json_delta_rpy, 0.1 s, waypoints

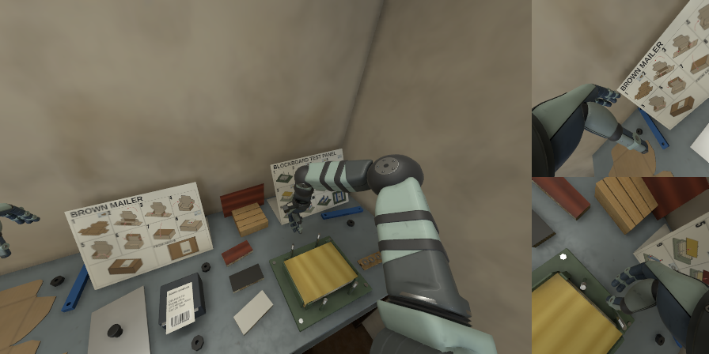R 483 -312 131, -58 -1 -81, 81 2 -58, 16, tips 13 25 104, 20 54 106, 6 54 105, -8 34 55. L 581 404 359, 0 0 -100, -100 0 0, 81, tips 13 10 103, 18 -89 104, 3 -89 105, -11 -90 102. Base. Head -22 37. Camera 135 -33 716, 74 -30 -60, -38 -93 0

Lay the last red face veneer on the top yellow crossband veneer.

{"right": {"position": {"x": 38.4, "y": 22.5, "z": 12.7}, "rotation": {"roll": 0.0, "pitch": -8.3, "yaw": 0.5}, "thumb": {"thumb_x": 0.2, "thumb_y": -0.1, "thumb_z": 0.0}, "index": {"index_x": 0.0, "index_y": 0.1, "index_z": 0.0}, "middle": {"middle_x": 0.0, "middle_y": 0.1, "middle_z": 0.0}, "ring": {"ring_x": -0.1, "ring_y": 0.2, "ring_z": -0.7}}, "left": {"position": {"x": 0.9, "y": 0.3, "z": -0.7}}, "base": {"forward": 0.0, "left": 0.3, "turn_left": 0.0}}
